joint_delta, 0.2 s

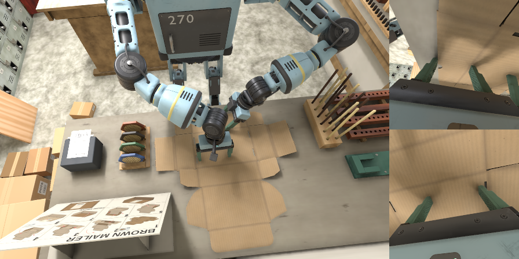R joints 86 -1 -100 60 -107 70 -117, 528 33 16, 17 1 -99, 6 -100 0, 106. L joints 80 46 -102 113 74 -44 159, 371 99 17, 5 -49 -87, 100 3 4, 73. Torso joints 504. Base. Camera 838 -39 840, -47 0 -89, 8 100 -4

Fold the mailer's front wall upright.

R486495494487507498485501 L507500508497479501512497 T499 B500500500
